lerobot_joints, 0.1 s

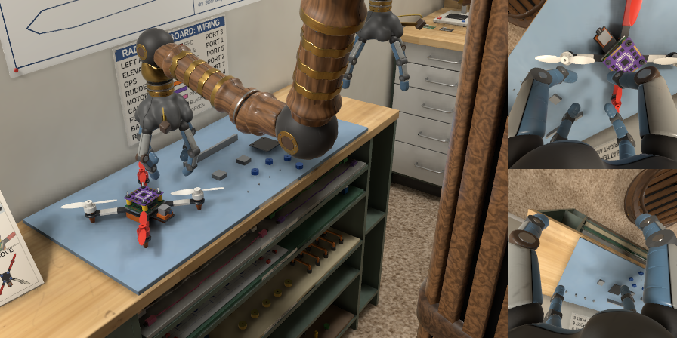R joints 71 46 -89 105 47 -101 -60, 602 -354 1061, 0 0 -100, 0 100 0, 195, tips 0 -110 179, 109 0 179, 0 109 179, -109 0 179. L joints -29 16 42 94 -11 -105 -83, 627 286 975, 0 1 -100, -37 93 1, 82, tips 0 50 179, 51 0 179, 0 -51 179, -50 0 179. Torso joints 632. Base. Camera -449 736 1598, 73 -47 -49, -55 -83 -3
{"right_j1.pos": 70.6, "right_j2.pos": 45.6, "right_j3.pos": -89.3, "right_j4.pos": 104.7, "right_j5.pos": 46.6, "right_j6.pos": -100.7, "right_j7.pos": -60.4, "right_grip.pos": 100, "right_thumb_x.pos": 0.0, "right_thumb_y.pos": -109.6, "right_thumb_z.pos": 178.9, "right_index_x.pos": 109.4, "right_index_y.pos": 0.0, "right_index_z.pos": 179.0, "right_middle_x.pos": 0.0, "right_middle_y.pos": 109.4, "right_middle_z.pos": 179.0, "right_ring_x.pos": -109.4, "right_ring_y.pos": 0.0, "right_ring_z.pos": 179.0, "left_j1.pos": -29.2, "left_j2.pos": 15.9, "left_j3.pos": 42.0, "left_j4.pos": 94.0, "left_j5.pos": -11.1, "left_j6.pos": -105.5, "left_j7.pos": -82.7, "left_grip.pos": 42, "left_thumb_x.pos": 0.0, "left_thumb_y.pos": 50.5, "left_thumb_z.pos": 178.9, "left_index_x.pos": 50.7, "left_index_y.pos": -0.4, "left_index_z.pos": 178.8, "left_middle_x.pos": 0.2, "left_middle_y.pos": -50.8, "left_middle_z.pos": 179.4, "left_ring_x.pos": -50.3, "left_ring_y.pos": -0.1, "left_ring_z.pos": 179.0, "t1.pos": 631.6, "forward.pos": 0.0, "left.pos": 0.0, "turn_left.pos": 0.0}

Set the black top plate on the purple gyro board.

{"right_j1.pos": 70.6, "right_j2.pos": 45.7, "right_j3.pos": -89.2, "right_j4.pos": 104.8, "right_j5.pos": 46.7, "right_j6.pos": -100.8, "right_j7.pos": -60.4, "right_grip.pos": 100, "right_thumb_x.pos": 0.0, "right_thumb_y.pos": -109.6, "right_thumb_z.pos": 178.9, "right_index_x.pos": 109.4, "right_index_y.pos": 0.0, "right_index_z.pos": 179.0, "right_middle_x.pos": 0.0, "right_middle_y.pos": 109.4, "right_middle_z.pos": 179.0, "right_ring_x.pos": -109.4, "right_ring_y.pos": 0.0, "right_ring_z.pos": 179.0, "left_j1.pos": -33.8, "left_j2.pos": 17.5, "left_j3.pos": 42.5, "left_j4.pos": 91.7, "left_j5.pos": -11.6, "left_j6.pos": -104.2, "left_j7.pos": -79.0, "left_grip.pos": 42, "left_thumb_x.pos": 0.0, "left_thumb_y.pos": 50.4, "left_thumb_z.pos": 178.8, "left_index_x.pos": 50.5, "left_index_y.pos": -0.4, "left_index_z.pos": 179.0, "left_middle_x.pos": 0.2, "left_middle_y.pos": -50.4, "left_middle_z.pos": 179.3, "left_ring_x.pos": -50.4, "left_ring_y.pos": -0.2, "left_ring_z.pos": 178.9, "t1.pos": 630.8, "forward.pos": -0.1, "left.pos": 0.1, "turn_left.pos": 0.0}
